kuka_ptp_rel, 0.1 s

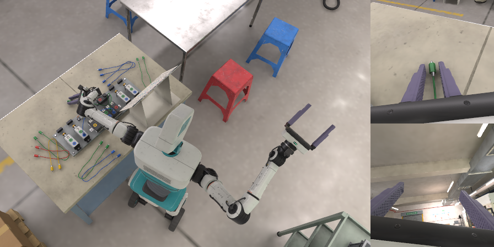R joints 38 144 -17 104 -16 -25 -14, 382 -536 860, 74 -25 62, -13 -96 -24, 128. L joints 23 89 -68 72 45 -66 -54, 185 843 17, -31 73 -61, 92 40 0, 30. Torso joints 388. Base. Camera -487 -209 1995, 43 12 -90, 47 -87 10

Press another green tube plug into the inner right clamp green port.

L: PTP_REL {A1 0.00, A2 0.03, A3 0.00, A4 0.06, A5 0.00, A6 -0.02, A7 0.03}
L: GRIP(0.1)
